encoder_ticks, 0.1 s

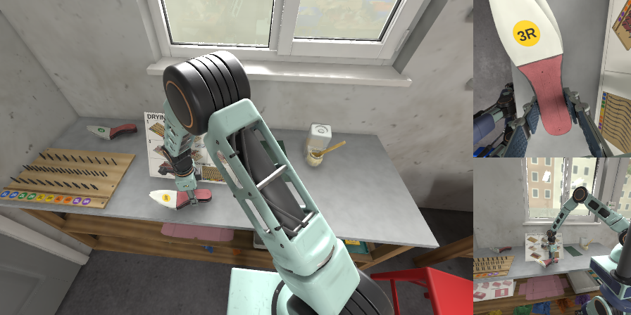R joints -46 48 1 101 -5 32 126, 382 354 58, 2 -3 -100, 97 25 1, 45. Torso joints 407. Base. Head 6 49. Camera -3 143 760, 66 7 -75, 10 -99 0
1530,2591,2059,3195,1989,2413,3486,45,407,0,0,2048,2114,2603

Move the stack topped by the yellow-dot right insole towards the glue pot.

1597,2550,2102,3294,1919,2356,3329,34,407,0,0,2048,2112,2602
